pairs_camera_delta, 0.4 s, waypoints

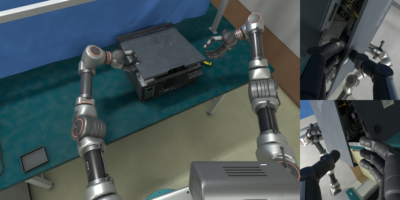R 303 -259 1085, -86 39 33, 51 55 66, 34, tips 0 -27 145, 23 25 146, 0 25 147, -23 25 147. L -68 -194 1047, 79 -1 61, 27 -89 -36, 0, tips 0 6 143, 23 -5 145, 0 -9 146, -23 -14 148. Base. Camera 1786, 5 -49 -87

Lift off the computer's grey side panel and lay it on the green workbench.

R: position x=-10 y=+5 z=+5 rotation rx=+0.0 ry=+0.5 rz=+0.4 grip=-1 thumb thumb_x=+0 thumb_y=+0 thumb_z=+0 index index_x=+0 index_y=+0 index_z=+0 middle middle_x=+0 middle_y=+0 middle_z=+0 ring ring_x=+0 ring_y=+0 ring_z=+0 | L: position x=+0 y=-1 z=-1 rotation rx=-0.8 ry=+0.2 rz=+0.1 grip=+1 thumb thumb_x=+0 thumb_y=-22 thumb_z=-12 index index_x=+0 index_y=+4 index_z=-2 middle middle_x=+0 middle_y=+17 middle_z=-8 ring ring_x=+0 ring_y=+29 ring_z=-16 | base forward=+0 left=+0 turn_left=+0.0
